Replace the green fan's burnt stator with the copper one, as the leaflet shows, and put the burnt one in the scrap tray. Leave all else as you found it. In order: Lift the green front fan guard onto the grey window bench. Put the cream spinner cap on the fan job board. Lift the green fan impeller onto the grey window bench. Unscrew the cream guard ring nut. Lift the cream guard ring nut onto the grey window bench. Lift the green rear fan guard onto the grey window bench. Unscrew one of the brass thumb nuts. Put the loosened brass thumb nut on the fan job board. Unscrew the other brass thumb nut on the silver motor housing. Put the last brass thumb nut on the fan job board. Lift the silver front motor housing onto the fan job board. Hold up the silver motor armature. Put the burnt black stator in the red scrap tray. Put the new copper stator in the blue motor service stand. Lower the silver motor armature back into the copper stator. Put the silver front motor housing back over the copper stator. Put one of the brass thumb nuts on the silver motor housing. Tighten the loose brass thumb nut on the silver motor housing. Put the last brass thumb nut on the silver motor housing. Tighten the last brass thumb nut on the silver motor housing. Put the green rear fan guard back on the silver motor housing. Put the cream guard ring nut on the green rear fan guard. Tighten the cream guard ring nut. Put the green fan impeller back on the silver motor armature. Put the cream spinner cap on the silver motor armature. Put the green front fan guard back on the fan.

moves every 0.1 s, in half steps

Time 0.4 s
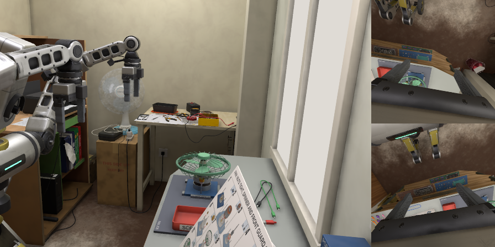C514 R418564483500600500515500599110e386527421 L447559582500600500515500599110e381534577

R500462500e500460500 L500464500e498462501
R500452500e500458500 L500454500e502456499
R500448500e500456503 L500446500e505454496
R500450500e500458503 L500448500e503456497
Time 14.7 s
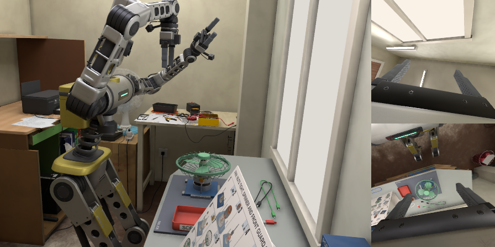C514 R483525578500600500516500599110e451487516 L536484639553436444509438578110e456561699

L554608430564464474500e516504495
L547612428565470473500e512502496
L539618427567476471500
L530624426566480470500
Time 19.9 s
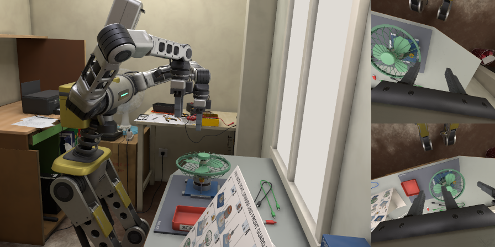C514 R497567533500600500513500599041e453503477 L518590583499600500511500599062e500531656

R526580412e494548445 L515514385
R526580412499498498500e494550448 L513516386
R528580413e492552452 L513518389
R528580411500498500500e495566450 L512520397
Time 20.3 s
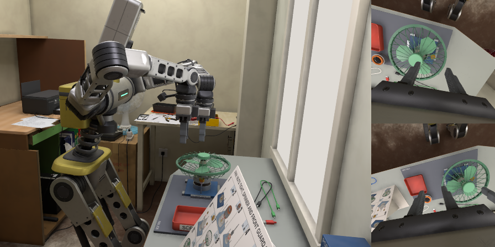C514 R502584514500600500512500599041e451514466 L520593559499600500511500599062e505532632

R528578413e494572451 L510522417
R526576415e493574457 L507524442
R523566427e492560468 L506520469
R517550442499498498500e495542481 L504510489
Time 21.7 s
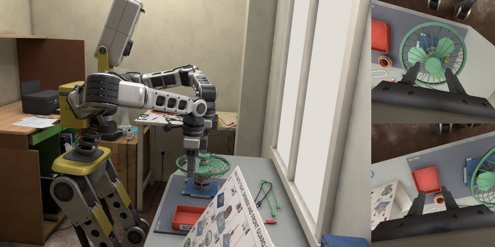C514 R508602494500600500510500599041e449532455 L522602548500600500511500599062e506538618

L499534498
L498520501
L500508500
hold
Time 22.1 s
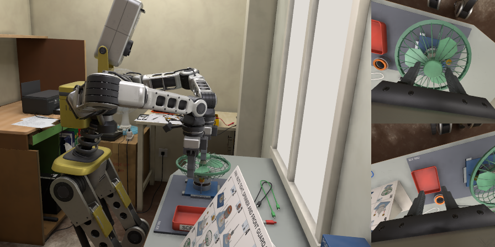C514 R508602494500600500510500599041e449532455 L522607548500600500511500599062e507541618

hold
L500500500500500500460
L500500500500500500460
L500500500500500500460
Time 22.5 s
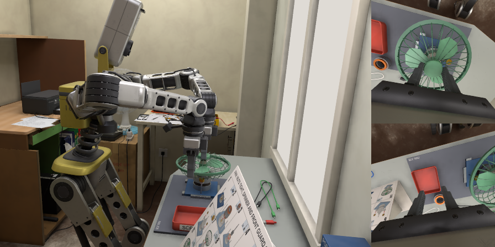C514 R508602494500600500510500599041e449532455 L522607548500600500511500599045e507541617

L500500500500500500490
L500498500500500500490
L500488500500500500490
L498474501
L500456503
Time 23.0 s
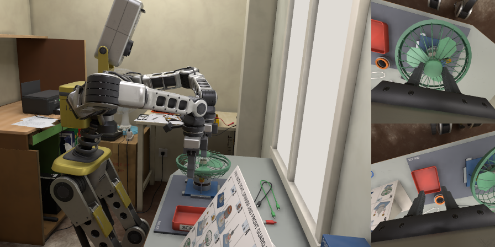C514 R508602494500600500510500599041e449532455 L522603548500600500511500599045e506539618

R501500504 L499456508
R507498528 L503464529
R514496558 L504476559
R522492590 L506488590
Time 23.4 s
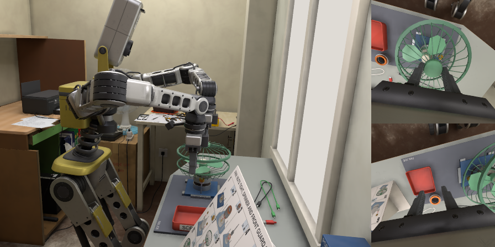C514 R510602502500600500510500599041e453531458 L522597556500600500511500599045e506536624

R528492611 L507496613e493490606
R531492624 L508504625e484494613
R531494627e576480588 L508512627e477504614
R529500625e570486593 L505520627e470514612
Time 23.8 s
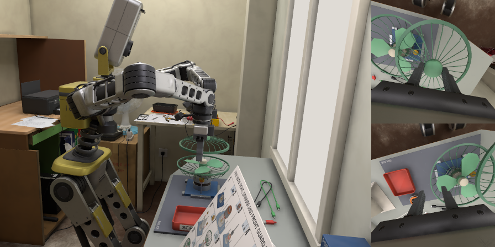C514 R517600528500600500510500599041e470527473 L524598583500600499511501599045e503535649

R529502618 L507526626e462518605
R521510596500500500500 L506536621e457524596
R515518570 L506544619e452528590
R509534536 L505558611
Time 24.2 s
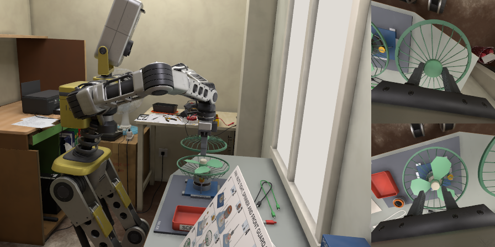C514 R521603547500600500510500599041e481527490 L525607609500600499511501599045e494540670

R504548512 L506570603
R500548500 L505586586
R500536500 L504594569
R500520500 L501586543
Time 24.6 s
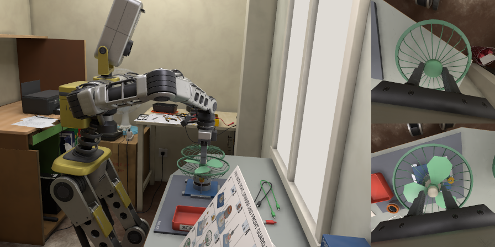C514 R522612548500600500510500599041e483532492 L526626626499600500511500599045e486549682

L499568521
L501548507e505512496
L501532502e508504491
L502514499
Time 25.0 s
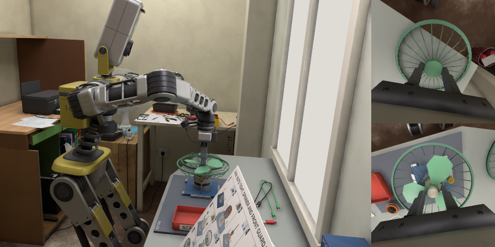C514 R522613548500600500510500599041e483533492 L526635628500600500511500599045e487552681

L499502498
hold
hold
L500500500
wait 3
R499500498500500500460 L500500500500500500517
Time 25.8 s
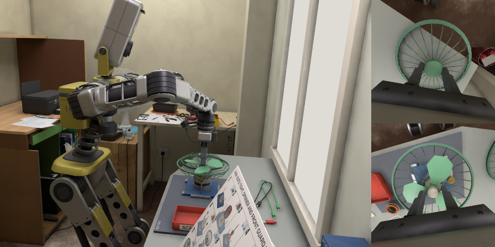C514 R522612548500600500510500599041e483533492 L526635628500600500511500599045e487552681

R499498498500500500460
R500498500500500500473
L500496500
L499478498
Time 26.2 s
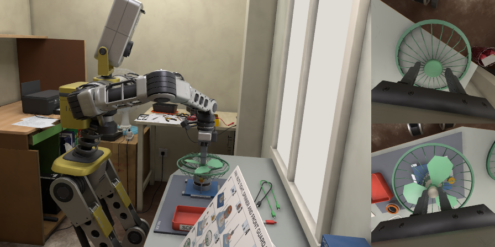C514 R522612548500600500510500599025e483533492 L526634628500600500511500599062e487552681

R498496501 L499460493
R498488501 L498448476
R499476498 L498446453
R495470491 L496446426
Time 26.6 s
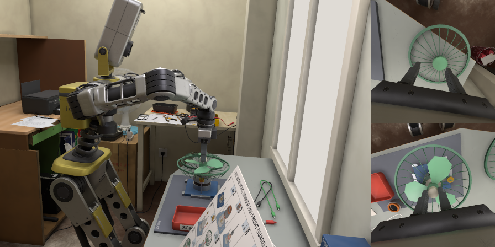C514 R521609548500600500510500599025e482532491 L526623621500600500511500599062e488549680

R491472482 L496450406
R479480461 L494456394e550470428
R464490436 L493460390
R454506414 L495464389
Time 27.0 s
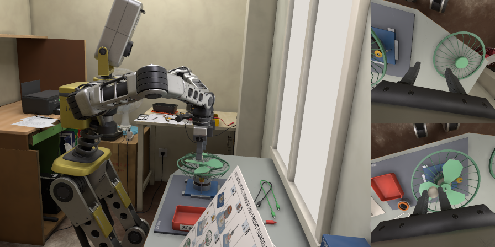C514 R516606537500600500510500599025e477529483 L525614598500600500511500599062e498543666

R448516403e440500417 L495468389
R444526399e433506418 L493472387
R444532399e429516421 L493474387
R446542402e427534423 L493478387
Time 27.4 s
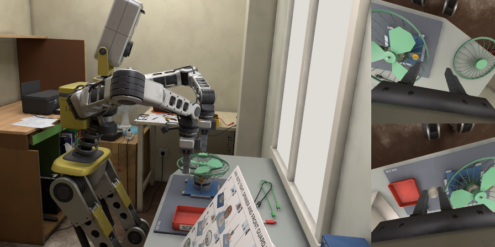C514 R504612516500600500510500599025e463531465 L523608574500600500511500599062e505540645

R447548406e421550425 L493482387
R450556409e419566432 L494488394
R452564413e423568446 L494492404
R458572426e432558460 L496500428
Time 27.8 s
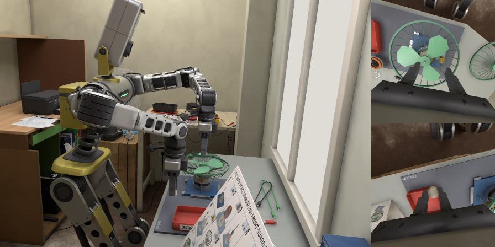C514 R493624497500600500510500599025e446543451 L522605552500600500511500599062e507540624

R466576442e449550475 L496508454
R480568462 L499510480
R491554479
R497540493
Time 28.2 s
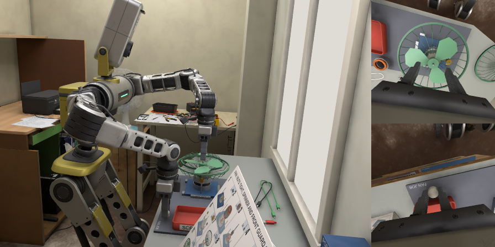C514 R489638490500600500510500599025e439551448 L521607548500600500511500599062e507541617

R499528498 L500500500
R500514500
hold
hold
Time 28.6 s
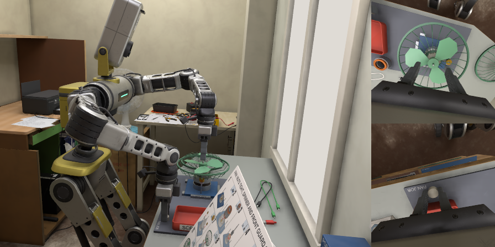C514 R489640490500600500510500599025e440553448 L521607548500600500511500599062e507541617

L501518502500500500484
L500536500
L500538500
L500530500
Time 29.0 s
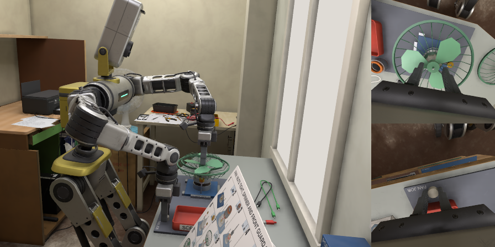C514 R489640490500600500510500599025e440553448 L522613548500600500511500599046e507544617

L500518500
hold
hold
hold
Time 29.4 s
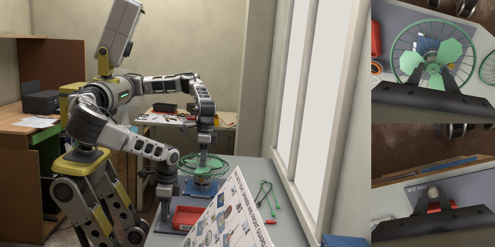C514 R489640490500600500510500599025e440553448 L521615548500600500511500599046e507545617

R500500500500500500517 L500500500500500500480
hold
hold
hold
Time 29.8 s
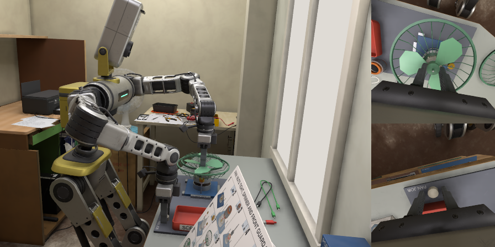C514 R489640490500600500510500599042e440553448 L521615548500600500511500599031e507545617

R501486502500504500500 L500490500
R503464500500512500500 L500472500
R506450501500538500500 L501454502
R511452504500576500500 L504444505500498500500
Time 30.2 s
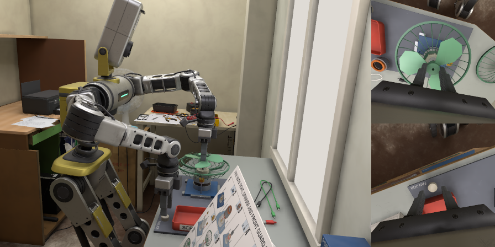C514 R490633490500600500530500595042e438551447 L522608548500600500510500599031e507543618

R517458505500604500500 L517448517500492500500
R518464503500614500500 L535456536500482500500
R518466503500616500500 L551472557500474500500
R517468505500616500500e512488506 L566490575501466502500
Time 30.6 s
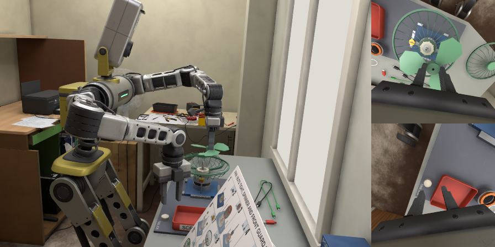C514 R494625491500600500591500541042e439550448 L530600557500600500496500600031e507538624

R518470503500614500500e512482506 L576510585501460502500
R519470505500614500500 L578526586500458500500
R518472503500616500500 L572542583502460499500
R517472505500616500500 L569554578502464499500
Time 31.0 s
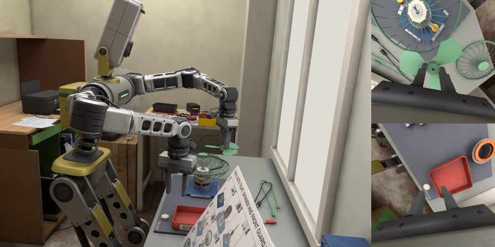C514 R498618491500600500591500458042e442547449 L546606575499600500466500594031e507542634

R517472505500614500500 L564568572500468500500e502532524
R518472503500614500500 L557582564499470498500
R518474503500616500500 L546592550500476497500
R518474503500616500500e515484509 L533598538502482499500
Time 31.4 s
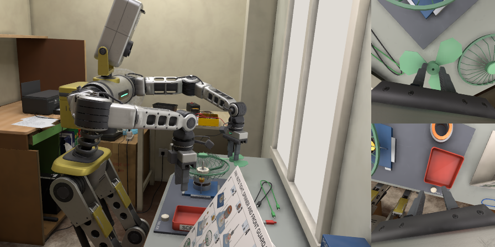C514 R501613492500600500529500404042e444546450 L557625588500600500448500585031e508551638

R519474505500614500500e511478507 L522590524500488500500
R518474503500614500500 L513572513
R517474505500616500500 L504552505500498497500
R518474503500616500500 L500536500
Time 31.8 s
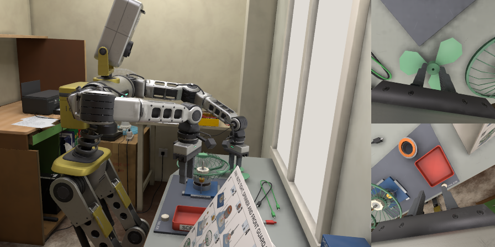C514 R505607493500600500447500415042e447542451 L560639590500600500444500583031e508560635

R517474505500614500500 L500520500500500500500
R517474505500614500500e514480511 L500508500
R513480503500590500500
R507492502500544500500
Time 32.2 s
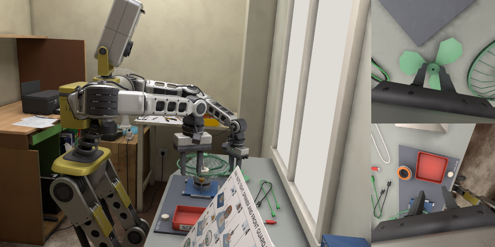C514 R508602494500600500404500470042e449539453 L560641590500600500444500583031e508562635

R502500499
hold
hold
L500500500500500500515
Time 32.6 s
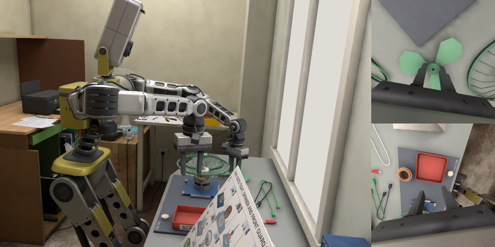C514 R508602494500600500404500472042e449539453 L560641590500600500444500583033e508562635

L500498500
hold
L500494500
L500476500
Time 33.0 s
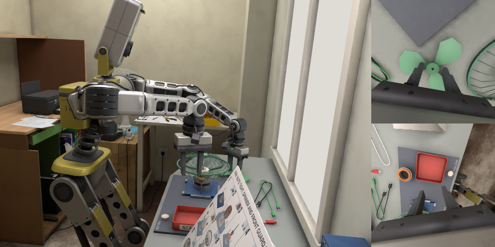C514 R508602494500600500404500471042e449539453 L559640590500600500444500583046e508561635

L497452497500502500500
L489426486500510500500
L477410472500520500500
L462410456500532500500
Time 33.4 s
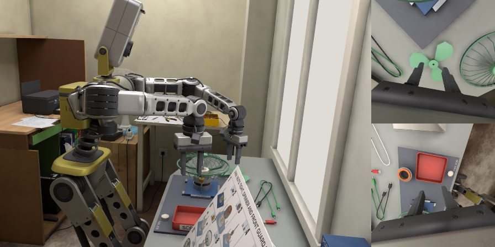C514 R508602494500600500404500471042e449539453 L556623586501600500453500588046e508553637

L448420442500542500500
L436436428501552502500
L430448420501558502500e499466467
L426462415500560500500e500472459
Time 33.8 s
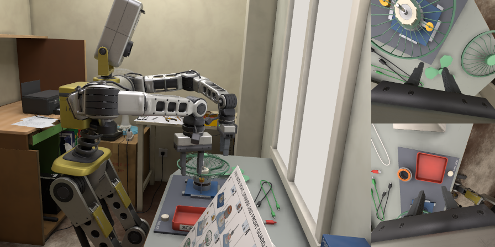C514 R508602494500600500404500471042e449539453 L542610571500600500491500600046e508545634

L424472415498562501500e499480454
L424484415500562503500
L429494419500560500500
L440504433500550500500
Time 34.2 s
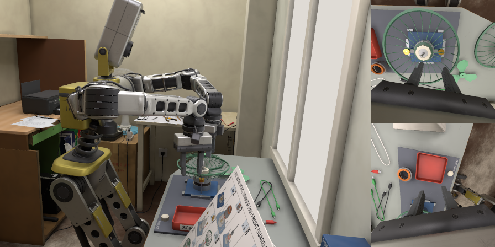C514 R508602494500600500404500471042e449539453 L526607553500600500535500594046e507542623

L454514450500538500500
L475526472498520501500
L490532488498508501500
L499524498
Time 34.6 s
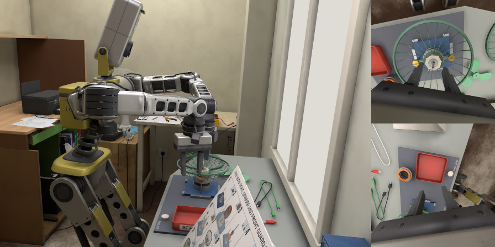C514 R508602494500600500404500471042e449539453 L522613548500600500548500588046e507545617

hold
L500500500
hold
hold
L500520500500500500515
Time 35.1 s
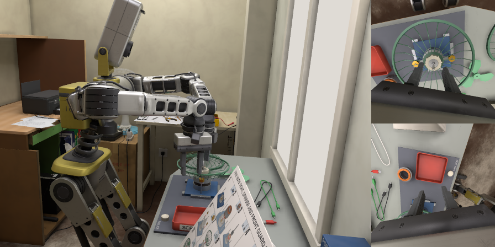C514 R508602494500600500404500471042e449539453 L522613547500600500548500588046e507545617

L500540500
L500544500
L500532500
L500518500
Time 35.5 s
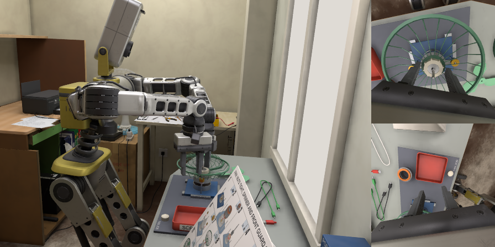C514 R508602494500600500404500471042e449539453 L522621548500600500548500588061e508550617

L500506500
hold
hold
L500500500500484500483
L500500500500464500500
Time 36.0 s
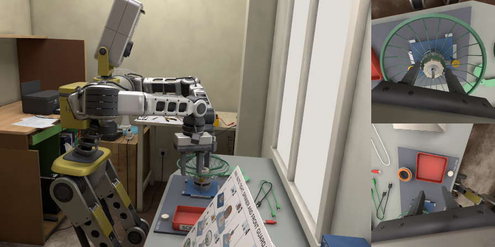C514 R508602494500600500404500471042e449539453 L522622548500600500544500590059e508550617

L500500500500432500500
L500498500500404500500
L500498500500390500500e499488496
L500498500500388500500
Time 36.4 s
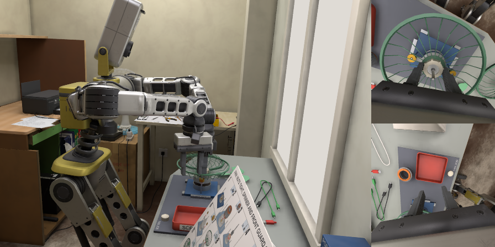C514 R508602494500600500404500471042e449539453 L522622548500600500482500598048e507549616

L500498500500388500500
L500498500500388500500
L500498500500388500500
L500498500500388500500e498486494
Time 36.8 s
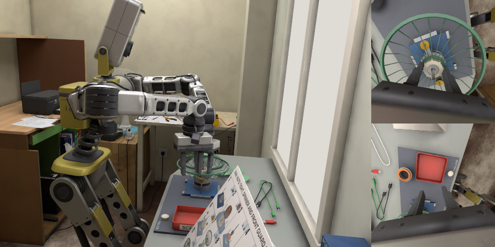C514 R508602494500600500404500471042e449539453 L522621548500600500415500553048e507547616

L500498500500388500500
L500498500500386500500
L500498500500386500500
L500498500500388500500
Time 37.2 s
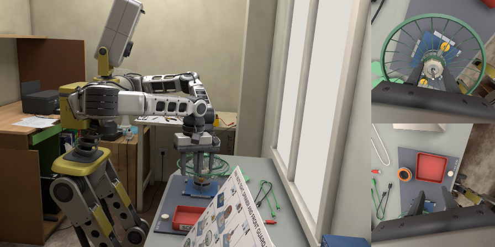C514 R508602494500600500404500471042e449539453 L522621548500600500404500473048e507544615

L500498500500388500500e497484493
L500498500500388500500
L500498500500388500500
L500498500500388500500
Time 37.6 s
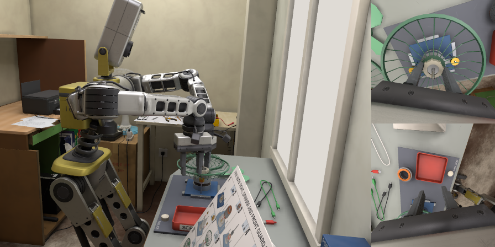C514 R508602494500600500404500471042e449539453 L522621548500600500455500411048e506541614

L500498500500388500500
L500498500500388500500
L500498500500388500500e494480489
L500498500500388500500
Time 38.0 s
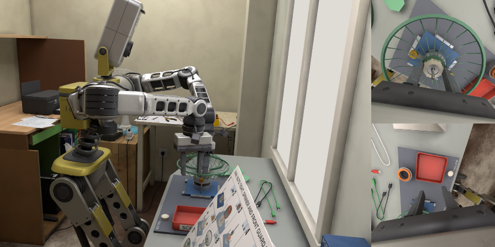C514 R508602494500600500404500471042e449539453 L522621548500600500535500406048e505538612

R500500500 L500498500500388500500
L500498500500386500500
L500498500500386500500
L500498500500396500500
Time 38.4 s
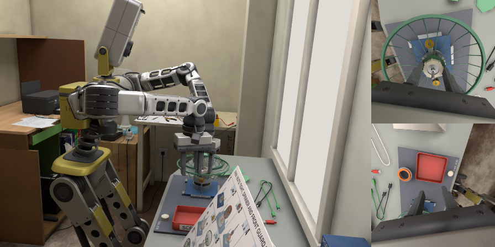C514 R508602494500600500404500471042e449539453 L522621548500600500593500463048e504534610

L500500500500434500500
hold
hold
hold
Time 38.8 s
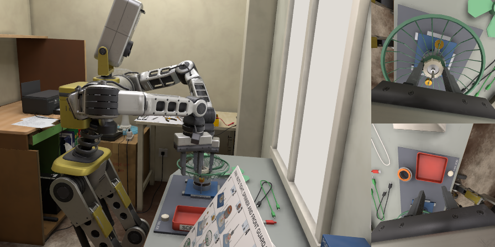C514 R508602494500600500404500471042e449539453 L522621548500600500600500491048e503533609

L500500500500516500513
L500500500500536500500
L500500500500568500500
L500500500500596500500
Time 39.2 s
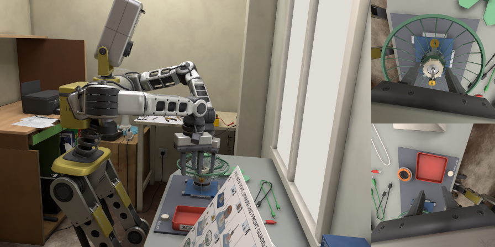C514 R508602494500600500404500471042e449539453 L522621548500600500594500465061e504534610

L500500500500610500500
L500500500500612500500
L500500500500612500500
L500500500500612500500
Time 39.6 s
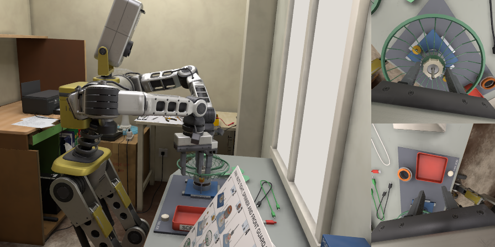C514 R508602494500600500404500471042e449539453 L522621548500600500538500408061e505538612

L500500500500612500500e502508506
L500500500500614500500
L500500500500614500500
L500500500500612500500
